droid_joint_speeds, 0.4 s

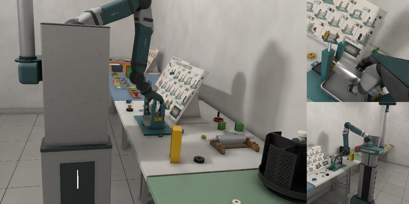R joints 73 57 130 -46 23, 212 -405 934, 25 -1 -97, -3 -100 0, 49, tips 15 15 125, 21 79 126, 4 79 125. Torso joints 849. Base. Camera -1216 16 1389, 93 -27 -26, -26 -96 6

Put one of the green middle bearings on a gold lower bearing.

[0.00, -0.43, 0.21, 0.22, 0.00, 0.52, 0.000, 0.009, 0.000, 0.000, -0.008, 0.000, 0.000, -0.008, 0.000, 0.000, 0.000, 0.000, 0.000]
